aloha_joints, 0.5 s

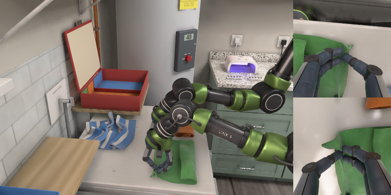R joints -15 15 90 -11 -65 -163, 610 -96 32, 0 0 -100, -100 1 0, 0, tips 0 -8 142, 12 8 144, -12 7 144. L joints -18 16 88 -12 -65 -162, 613 75 32, 0 0 -100, 100 -1 0, 0, tips 0 8 142, 12 -7 144, -12 -8 144. Torso joints 670. Base. Camera 575 778 628, 10 -90 -42, -99 -12 1
[-0.306, 0.278, 1.532, -0.208, -1.137, -2.825, 0.00, 0.000, 0.008, 0.142, 0.012, -0.007, 0.144, -0.012, -0.008, 0.144, -0.268, 0.257, 1.562, -0.194, -1.143, -2.843, 0.00, 0.000, -0.008, 0.142, 0.012, 0.008, 0.144, -0.012, 0.007, 0.144, 0.670, 0.000, 0.000, 0.000]

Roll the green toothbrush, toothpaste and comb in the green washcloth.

[-0.313, 0.267, 1.620, -0.209, -1.205, -2.834, 0.00, 0.000, 0.000, 0.138, 0.012, -0.002, 0.142, -0.012, -0.002, 0.142, -0.277, 0.242, 1.653, -0.207, -1.205, -2.843, 0.00, 0.000, 0.001, 0.138, 0.012, 0.001, 0.142, -0.012, 0.001, 0.142, 0.670, 0.000, 0.000, 0.000]
